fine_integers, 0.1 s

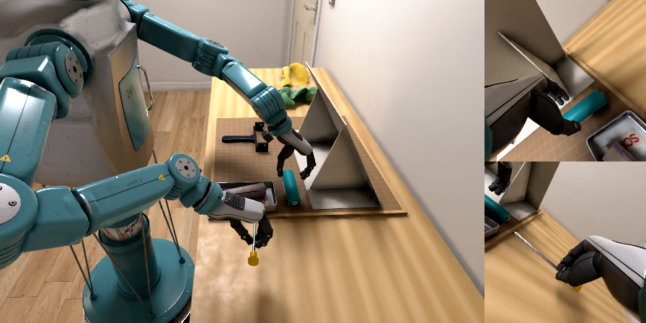R 421 -356 102, 21 -3 -98, 96 -16 21, 2, tips 15 38 124, 21 54 126, 4 56 126. L 554 -99 70, -13 -6 -99, -99 2 13, 50, tips 15 -14 125, 21 -79 125, 4 -79 126. Camera 368 -809 638, 5 81 -59, 100 -6 0
42058,-35555,10215,22648,19243,2054,152,1510,3843,12437,2120,5438,12550,421,5553,12563,55447,-9929,7025,21029,-21423,-684,5031,1526,-1381,12482,2107,-7905,12549,367,-7919,12552

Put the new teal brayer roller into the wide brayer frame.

42036,-35540,10216,22647,19245,2050,29,1612,5017,12030,2032,4702,12250,452,5118,12330,55447,-9929,6425,21015,-21442,-686,4087,1526,-1981,12482,2107,-7405,12549,367,-7419,12552
